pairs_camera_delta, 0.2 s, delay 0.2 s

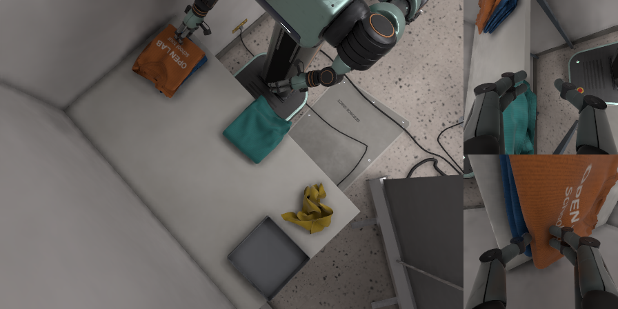R -193 -468 1310, -49 37 79, -55 57 -61, 26, tips 0 -23 145, 12 21 147, -12 21 147. L 179 -279 1314, -74 0 68, 61 -42 67, 43, tips 0 31 146, 12 -30 147, -12 -30 146. Base. Camera 1322, 0 -10 -99

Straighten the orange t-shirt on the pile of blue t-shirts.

R: position x=-2 y=+2 z=+5 rotation rx=-0.1 ry=+0.0 rz=+0.0 grip=-13 thumb thumb_x=+0 thumb_y=+6 thumb_z=+1 index index_x=+0 index_y=-8 index_z=+0 middle middle_x=+0 middle_y=-8 middle_z=+0 | L: position x=+0 y=+0 z=+0 grip=+1 thumb thumb_x=+0 thumb_y=+0 thumb_z=+0 index index_x=+0 index_y=+0 index_z=+0 middle middle_x=+0 middle_y=-1 middle_z=+1 | base forward=+0 left=+0 turn_left=+0.0
